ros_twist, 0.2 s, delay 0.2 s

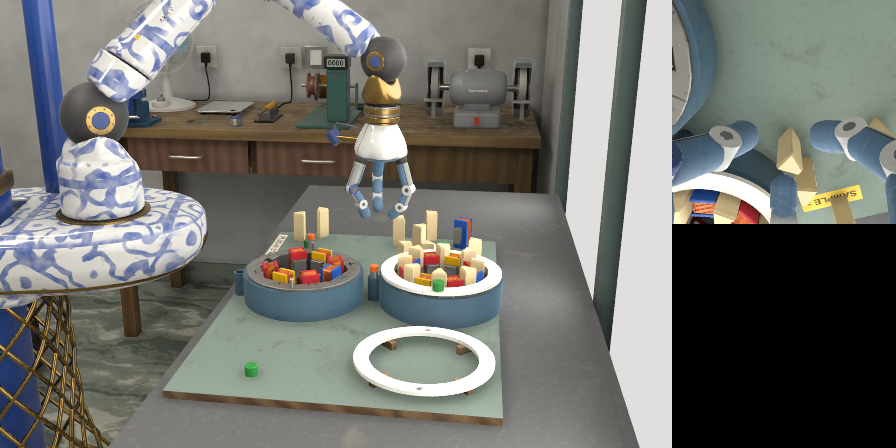R 537 -42 124, -2 0 -100, 87 49 -2, 36, tips 0 -26 146, 23 13 146, -22 13 146. Base. Camera 421 -1359 528, 3 95 -31, 100 -4 -1

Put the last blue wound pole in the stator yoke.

twist: {linear: {x: 0.214, y: 0.149, z: -0.008}, angular: {x: 0.04, y: -0.02, z: -0.88}}
gripper: {position: 0.037}
thumb: {thumb_x: 0.000, thumb_y: 0.000, thumb_z: 0.000}
index: {index_x: 0.000, index_y: 0.000, index_z: 0.000}
middle: {middle_x: 0.000, middle_y: 0.000, middle_z: 0.000}
cmd_vel: {linear: {x: 0.000, y: 0.000}, angular: {z: 0.00}}
